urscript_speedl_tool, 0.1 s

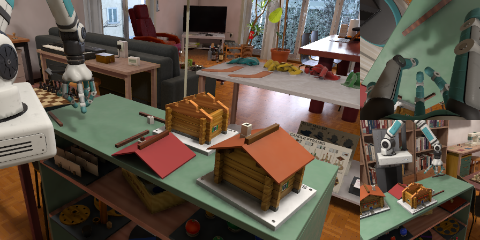R -356 395 1069, 1 100 0, 77 -1 64, 23, tips 0 -19 147, 112 -36 130, 11 16 146, -11 16 146, -113 -36 129. Base. Camera 470, 1 39 92, 100 -3 0

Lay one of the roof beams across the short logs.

speedl(in_tool([0.145, -0.147, 0.060, -0.03, -0.04, 0.12]), a=5)
rq_move(218)
set_thumb([0.000, 0.000, 0.000])
set_index([0.000, 0.000, 0.000])
set_middle([0.000, 0.000, 0.000])
set_ring([0.000, 0.000, 0.000])
set_little([0.000, 0.000, 0.000])
set_base([0.000, 0.000, 0.00])
